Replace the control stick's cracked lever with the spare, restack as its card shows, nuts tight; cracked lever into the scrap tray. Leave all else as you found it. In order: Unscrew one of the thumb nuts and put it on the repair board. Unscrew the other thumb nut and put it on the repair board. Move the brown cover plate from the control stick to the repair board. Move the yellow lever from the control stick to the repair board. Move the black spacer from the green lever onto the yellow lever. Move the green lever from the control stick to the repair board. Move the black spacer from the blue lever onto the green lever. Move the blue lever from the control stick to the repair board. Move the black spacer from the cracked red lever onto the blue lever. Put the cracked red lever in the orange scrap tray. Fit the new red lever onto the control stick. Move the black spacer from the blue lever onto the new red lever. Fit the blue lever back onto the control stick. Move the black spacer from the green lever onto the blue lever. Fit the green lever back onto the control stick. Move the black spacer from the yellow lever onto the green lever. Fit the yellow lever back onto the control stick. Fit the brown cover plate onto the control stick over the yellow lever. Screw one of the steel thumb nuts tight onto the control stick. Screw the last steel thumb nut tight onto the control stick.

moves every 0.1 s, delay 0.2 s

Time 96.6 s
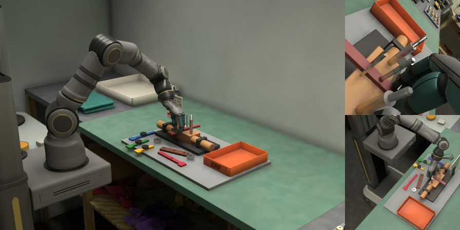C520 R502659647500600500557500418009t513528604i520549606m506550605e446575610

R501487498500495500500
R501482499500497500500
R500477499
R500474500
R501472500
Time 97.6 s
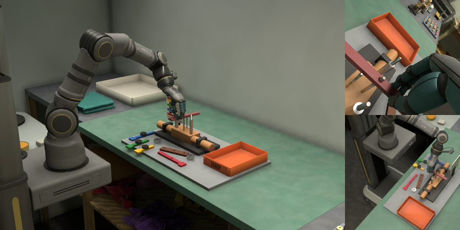C520 R503644646500600500563500422009t513528604i520549606m506549605e439570607

hold
hold
hold
hold
R505499495
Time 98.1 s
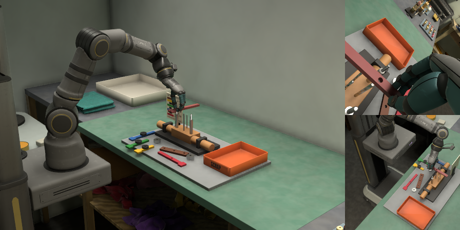C520 R503637646500600500563500422009t513528604i520549606m506549605e436569607

R511498489
R520496480
R527495472
R535495464
R541497458e512504487
R544505455t501521492i499489496m498491496e517506486
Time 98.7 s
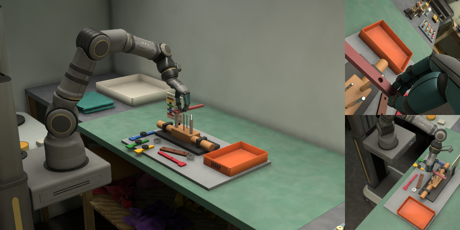C520 R508636641500600500563500422009t513528604i520549606m506549605e437569605

R544514454e520509486
R541526457
R537535460
R534542464
R532546466500499499500
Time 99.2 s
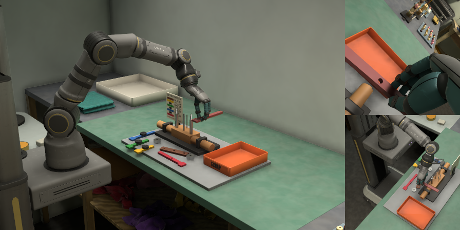C520 R525640623499600500563500422009t512528604i521548606m505549605e444572600

R531547468
R529546469
R524541475
R518535482t503516495i498492498m500493497
R510527490t501505499i499497499m500497499
